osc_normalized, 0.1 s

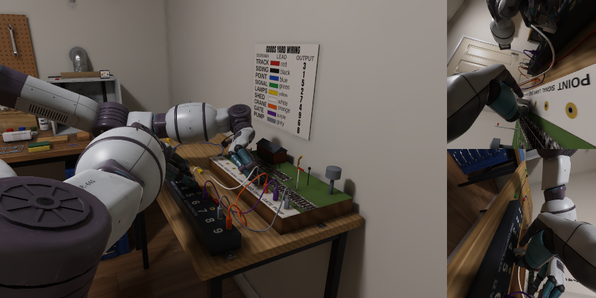R 679 -59 65, 72 -6 -69, 16 98 7, 13, tips 22 34 153, 23 81 155, 9 53 91. L 850 -155 76, 22 -71 -67, 77 55 -33, 13, tips 21 -35 153, 23 -81 155, 9 -54 93. Base. Camera 417 -832 445, 41 85 -33, 90 -43 1

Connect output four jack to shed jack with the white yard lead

[0.000, 0.000, 0.000, 0.000, 0.000, 0.000, 0.80, 0.000, 0.000, 0.000, 0.000, 0.000, 0.000, 0.000, 0.000, 0.000, 0.000, 0.000, 0.003, 0.006, -0.005, 0.000, 0.74, 0.000, 0.000, 0.000, 0.000, 0.011, -0.004, 0.000, 0.000, 0.000, 0.000, 0.000, 0.000]
